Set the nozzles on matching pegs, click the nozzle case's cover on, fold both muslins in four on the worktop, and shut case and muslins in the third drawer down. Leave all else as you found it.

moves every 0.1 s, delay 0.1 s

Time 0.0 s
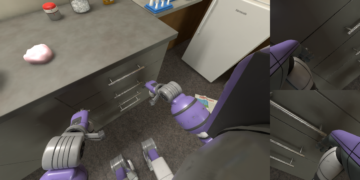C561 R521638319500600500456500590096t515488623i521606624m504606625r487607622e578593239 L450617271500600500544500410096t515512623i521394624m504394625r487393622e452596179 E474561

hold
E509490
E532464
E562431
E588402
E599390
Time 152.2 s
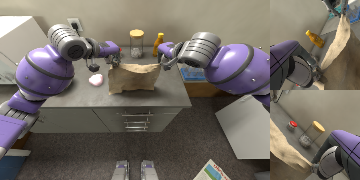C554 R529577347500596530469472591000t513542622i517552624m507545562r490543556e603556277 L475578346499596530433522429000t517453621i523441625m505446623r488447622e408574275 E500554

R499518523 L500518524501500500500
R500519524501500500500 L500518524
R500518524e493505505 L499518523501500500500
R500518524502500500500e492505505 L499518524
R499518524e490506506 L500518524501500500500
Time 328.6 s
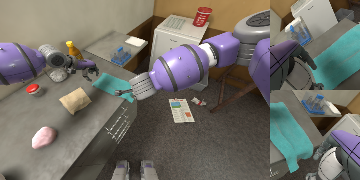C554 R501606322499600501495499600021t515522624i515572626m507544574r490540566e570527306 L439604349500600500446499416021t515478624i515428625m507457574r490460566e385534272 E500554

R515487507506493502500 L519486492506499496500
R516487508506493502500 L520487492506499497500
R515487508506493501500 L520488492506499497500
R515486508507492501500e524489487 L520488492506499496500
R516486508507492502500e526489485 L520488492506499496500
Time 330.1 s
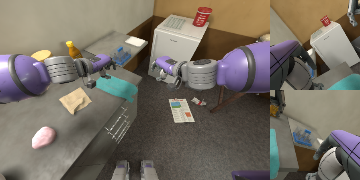C554 R525584336483593533458463583021t515522624i515572626m507544574r490540566e609520279 L472584338517593532455537419021t515478624i515428625m507457574r490460566e384539269 E500554

R504497503502498501500 L505497498
R501499501
R500500500500500500500
L500500500
R500500500
hold
B500498503
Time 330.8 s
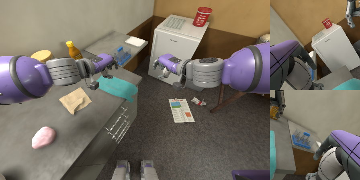C554 R527583337481592534456461581021t515522624i515572626m507544574r490540566e612520275 L474583337518592534456539419021t515478624i515428625m507457574r490460566e385541270 E500554

B501495507
L501500500 B501492512
B501489517
B502485523
B502482527
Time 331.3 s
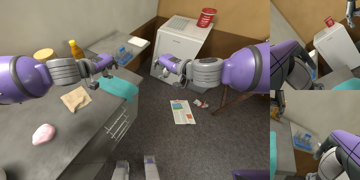C554 R527583337481592534456461581021t515522624i515572626m507544574r490540566e612520274 L474583337518592534456539419021t515478624i515428625m507457574r490460566e385541270 E500554

B503479532
B503477536
B504474541
B504472545
B504470548
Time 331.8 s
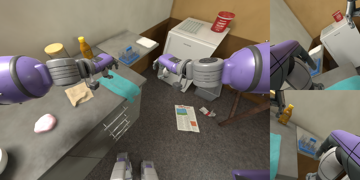C554 R527583337481592534456461581021t515522624i515572626m507544574r490540566e612520273 L474583337518592534456539419021t515478624i515428625m507457574r490460566e385541271 E500554

B504467551
B505466552
B506464555
B506462559
B506462559
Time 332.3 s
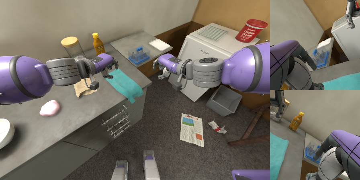C554 R527583337481592534456461581021t515522624i515572626m507544574r490540566e611520273 L474583337518592534456539419021t515478624i515428625m507457574r490460566e384541272 E500554

B506461561
B506462560
B506462561
B506461560
B506460561
